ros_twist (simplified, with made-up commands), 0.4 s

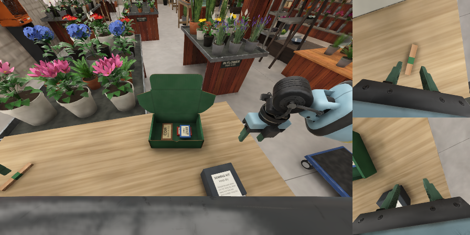R 401 -284 154, 0 -1 -100, 0 -100 1, 61. L 310 672 79, -17 6 -98, 31 95 1, 47. Base. Head 0 50. Camera 172 0 547, 64 0 -77, 0 -100 0

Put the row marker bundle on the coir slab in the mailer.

right_twist: {linear: {x: 0.000, y: 0.000, z: 0.000}, angular: {x: 0.00, y: 0.00, z: 0.00}}
right_gripper: {position: 0.061}
left_twist: {linear: {x: -0.019, y: 0.008, z: -0.108}, angular: {x: 0.00, y: 0.00, z: -0.03}}
left_gripper: {position: 0.044}
cmd_vel: {linear: {x: 0.000, y: 0.000}, angular: {z: 0.000}}
head: {pan: 0.00, tilt: 0.00}
